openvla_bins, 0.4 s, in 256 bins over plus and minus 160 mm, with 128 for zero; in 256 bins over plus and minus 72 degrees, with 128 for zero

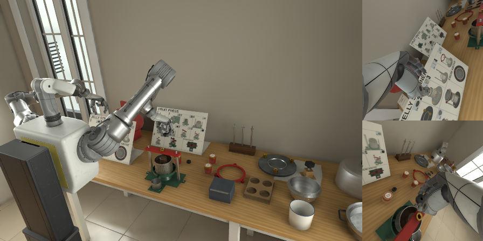R -96 80 1509, 6 90 43, 99 -1 -11, 21, tips 16 33 134, 26 71 135, 6 69 135, -11 47 60. L -558 -59 1742, 7 90 42, -91 23 -35, 42, tips 14 -22 134, 25 -80 135, 7 -80 135, -11 -43 71. Base. Camera 995, -6 -90 -43

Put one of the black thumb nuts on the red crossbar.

165 159 90 125 82 106 15 127 128 128 128 128 128 128 128 128 128 128 128 128 128 128 128 128 128 103 128 128 128 128 128 128 128 128 128 128 128 128 128 128 128
